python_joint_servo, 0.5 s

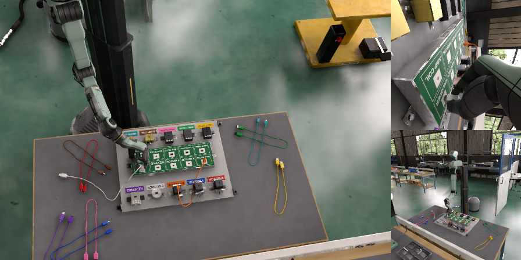R joints -61 -1 95 42 -45 -107, 266 535 866, 47 58 -66, -72 68 9, 2, tips 20 42 149, 21 73 151, 9 54 76, -14 52 67. Torso joints 729. Base. Camera 858 1120 2754, -43 -23 -87, -59 80 8
arm.servo_j([-1.072, -0.023, 1.662, 0.736, -0.784, -1.871])
arm.gripper.move(0.002)
arm.move_thumb(0.020, 0.042, 0.149)
arm.move_index(0.021, 0.073, 0.151)
arm.move_middle(0.009, 0.054, 0.076)
arm.move_ring(-0.014, 0.052, 0.067)
torso.move(0.729)
base.move(0.000, 0.000, 0.000)

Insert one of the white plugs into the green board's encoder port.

arm.servo_j([-1.063, -0.015, 1.643, 0.762, -0.807, -1.907])
arm.gripper.move(0.000)
arm.move_thumb(0.023, 0.059, 0.143)
arm.move_index(0.024, 0.054, 0.144)
